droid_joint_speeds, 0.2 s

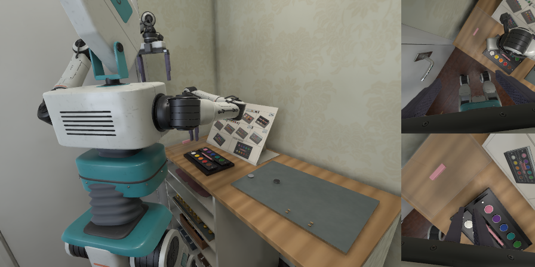R joints 77 25 -72 86 -102 102 62, 503 -118 92, -1 0 -100, -8 -100 0, 20. L joints 135 6 -99 57 -49 111 -125, 440 37 436, 0 0 -100, 0 -100 0, 128. Torso joints 350. Base. Camera -470 -430 480, 91 26 -33, 25 -97 -7

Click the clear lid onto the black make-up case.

[0.11, -0.68, 0.01, -1.04, -0.16, -0.04, 1.24, 0.85, 0.00, 0.00, 0.00, -0.01, 0.00, 0.00, 0.00, 0.00, 0.000, 0.000, 0.000, 0.00]
